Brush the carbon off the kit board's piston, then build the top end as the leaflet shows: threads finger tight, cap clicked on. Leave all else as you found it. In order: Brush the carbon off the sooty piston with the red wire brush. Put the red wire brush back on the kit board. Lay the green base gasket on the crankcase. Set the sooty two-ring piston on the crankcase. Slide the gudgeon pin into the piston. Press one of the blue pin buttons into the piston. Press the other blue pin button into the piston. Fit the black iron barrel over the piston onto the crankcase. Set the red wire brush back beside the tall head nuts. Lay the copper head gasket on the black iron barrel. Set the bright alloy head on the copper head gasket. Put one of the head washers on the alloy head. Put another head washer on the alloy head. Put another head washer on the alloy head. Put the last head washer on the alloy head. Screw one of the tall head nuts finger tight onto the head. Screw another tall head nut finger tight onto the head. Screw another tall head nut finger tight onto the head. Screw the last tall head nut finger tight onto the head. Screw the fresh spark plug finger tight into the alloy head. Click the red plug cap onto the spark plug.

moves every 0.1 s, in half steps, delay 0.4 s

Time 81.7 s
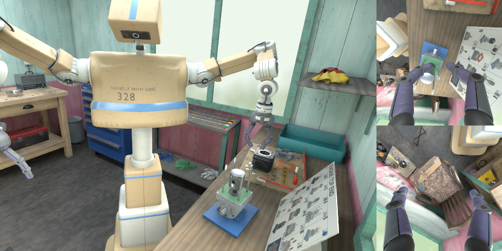C521 R373599381500600500597500523126t500426646i500574647e351497423 L581597453499600500595501469026t500522645i500479645e588509504

hold
hold
B500500501
B498502508
B496506520
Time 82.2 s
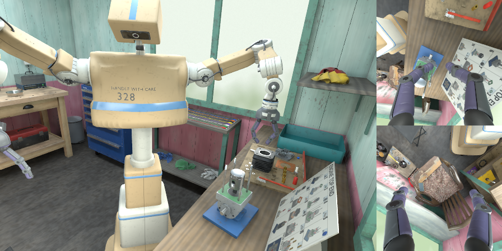C521 R373599381500600500597500523126t500426646i500574647e351497423 L588595460500600500598500480026t500522646i500480647e588507511

B493509534
B489512548
B486515559
B485517565
B484519571
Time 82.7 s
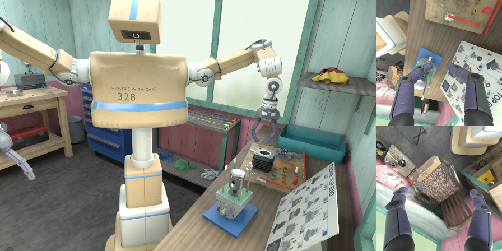C521 R375600380500600500597500525126t500426646i500574647e354497422 L589595462500600500598500481027t500522646i500479647e588507516

B484519572
B483519572
B485517565
B487515558
B490512546
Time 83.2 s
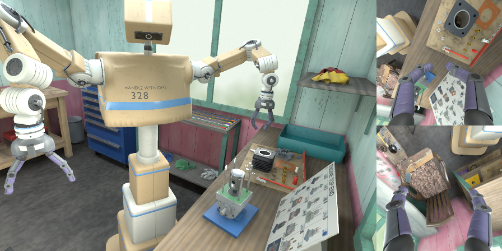C521 R410599376500600500588500547126t500426646i500574647e378497411 L599595505500600500600500504027t500522646i500479647e586507555

B492509533
B495505520
B499502509
B502504511
B504508524
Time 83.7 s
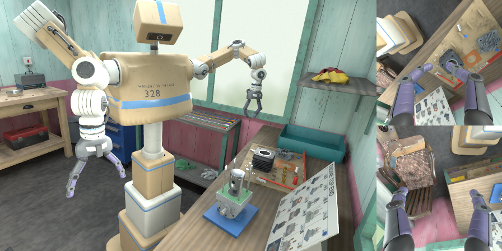C521 R446599380500600500575500566126t500426646i500574647e407497406 L599595550500600500596500528027t500522646i500479647e575507594

B506513538
B507517550
B508521561
B509524567
B510526573
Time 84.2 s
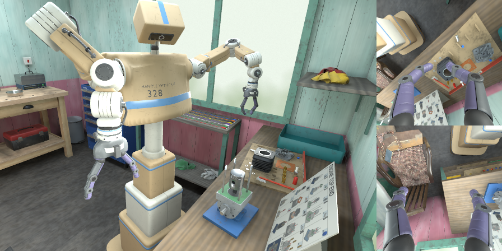C521 R457600380500600500570500571126t500426646i500574647e417498405 L598595561500600500594500534027t500522646i500479647e572507604

B510525572
B510524570
B509522563
B507519555
B506515544
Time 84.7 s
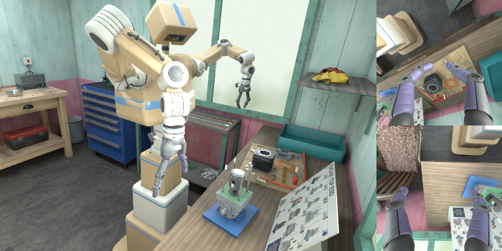C521 R501599389500600500552500586126t500426646i500574647e456497403 L597595597500600500583500555027t500522646i500479647e560507633

B504510531
B502505516
hold
hold
hold
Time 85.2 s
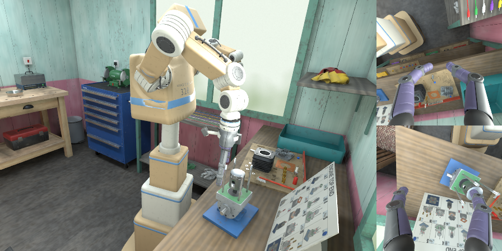C521 R540599407500600500531500595126t500426646i500574647e493497410 L587595631500600500569500572027t500522646i500479647e543507657

hold
hold
L499502497498492499500
L501508492495484496500
L503514486494476494500
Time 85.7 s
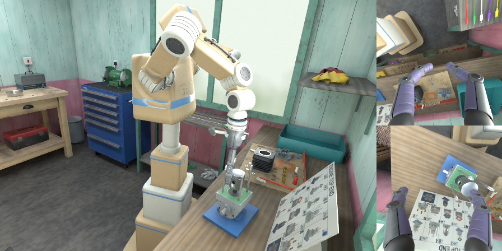C521 R545599409500600500529500596126t500426646i500574647e497497411 L585595634500600500567500574027t500522646i500479647e541507660

R496498499 L505518485492470493500
L506520483489468494500
L506520483487466493500
L506522483487464493500
L506522483487464493500
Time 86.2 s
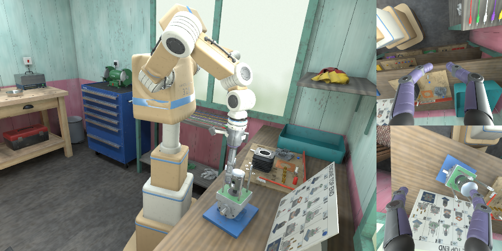C521 R545599409500600500529500596126t500426646i500574647e497497411 L586597633502600497558501581027t500522646i500479647e540509661

L506522483487466495500
L507522481487466495500
L507520481487466495500
L504520482486466497500
L504522482484466497500e494528504
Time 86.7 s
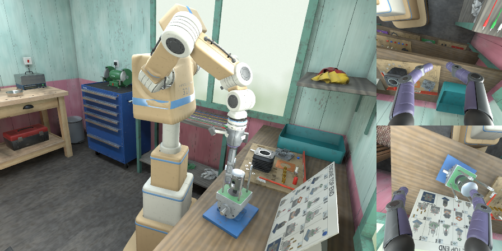C521 R545599409500600500529500596126t500426646i500574647e497497411 L589604628510599488529508595027t500522646i500479647e539519665

L507522481484466498500e497520503
L507520481484466498500
L506522483484466498500
L506522483482466498500
L507522481481468500500
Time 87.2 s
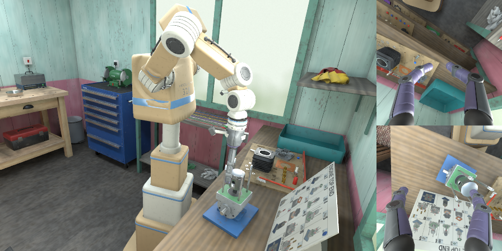C521 R545599409500600500529500596126t500426646i500574647e497498411 L591611622518596480497521598027t500522646i500479647e537529668

L507520481480468502500
L509522482480468502500
L509522480480468502500
L509522480480468502500
L509522480480470503500
